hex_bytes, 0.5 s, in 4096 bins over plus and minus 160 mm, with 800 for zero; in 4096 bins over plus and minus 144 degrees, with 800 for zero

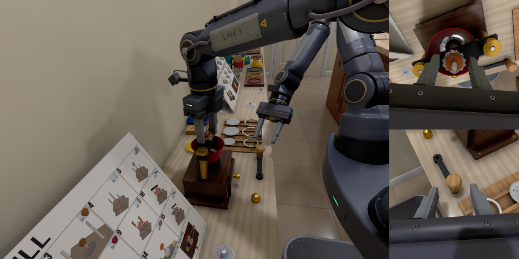R 202 415 633, -48 64 -60, -78 0 62, 50. L 5 305 505, 0 100 0, 63 0 78, 45. Base. Camera 1285, -5 50 87, 100 9 0

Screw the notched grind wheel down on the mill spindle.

8008008008008008008C48048048017FE8004AB965800800800
